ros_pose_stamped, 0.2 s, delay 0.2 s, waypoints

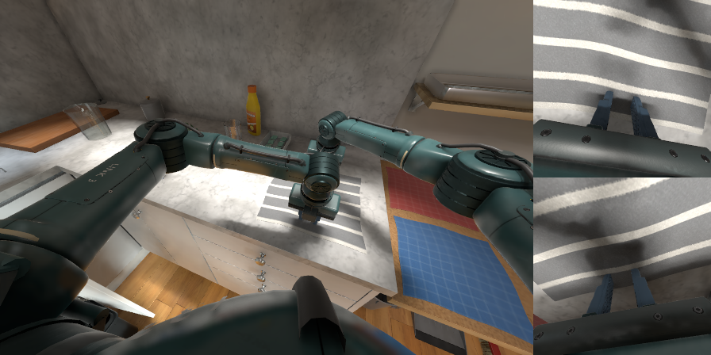R 646 -73 940, 26 -4 -97, 18 98 1, 30. L 427 -37 938, 21 -3 -98, -18 -98 -1, 29. Base. Head 12 42. Camera 111 17 1359, 73 15 -67, 21 -98 0
right_pose: {position: {x: 0.6458, y: -0.0727, z: 0.9401}, orientation: {x: 0.092, y: 0.987, z: -0.008, w: 0.132}}
right_gripper: {position: 0.0295}
left_pose: {position: {x: 0.4268, y: -0.0372, z: 0.9382}, orientation: {x: 0.990, y: -0.088, z: 0.109, w: 0.004}}
left_gripper: {position: 0.0291}
base: {forward: 0.0000, left: 0.0000, turn_left: 0.000}
head: {pan: 0.209, tilt: 0.733}

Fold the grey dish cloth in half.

right_pose: {position: {x: 0.6473, y: -0.0703, z: 0.9361}, orientation: {x: 0.097, y: 0.987, z: -0.008, w: 0.131}}
left_pose: {position: {x: 0.4268, y: -0.0372, z: 0.9342}, orientation: {x: 0.990, y: -0.089, z: 0.109, w: 0.005}}
base: {forward: -0.0001, left: -0.0004, turn_left: 0.000}
head: {pan: 0.211, tilt: 0.733}
